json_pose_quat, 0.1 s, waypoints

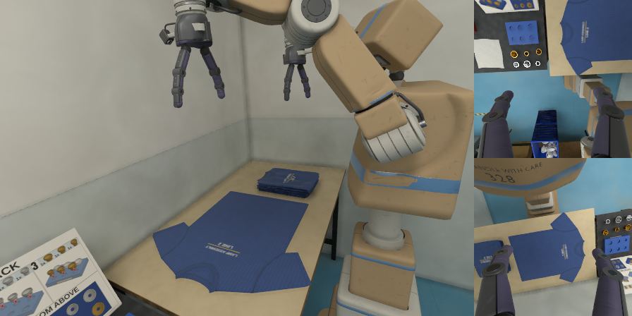R 284 51 620, -9 8 -99, 19 98 6, 126, tips 0 -74 146, 0 74 147. L 376 441 661, 0 0 -100, 0 -100 0, 126, tips 0 75 146, 0 -74 147. Base. Camera 53 862 692, 49 -82 -31, -87 -49 -9
{"right": {"position": [0.284, 0.051, 0.620], "rotation": [0.046, -0.094, -0.994, -0.034], "gripper": 0.126, "thumb": [0.000, -0.074, 0.146], "index": [0.000, 0.074, 0.147]}, "left": {"position": [0.376, 0.441, 0.661], "rotation": [0.001, -1.000, 0.000, 0.002], "gripper": 0.126, "thumb": [0.000, 0.075, 0.146], "index": [0.000, -0.074, 0.147]}, "base": [0.000, 0.000, 0.000]}

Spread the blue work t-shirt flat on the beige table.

{"right": {"position": [0.345, 0.075, 0.593], "rotation": [0.247, -0.538, -0.797, -0.118]}, "left": {"position": [0.377, 0.440, 0.661], "rotation": [0.000, -1.000, 0.000, 0.000]}, "base": [0.000, 0.000, 0.001]}
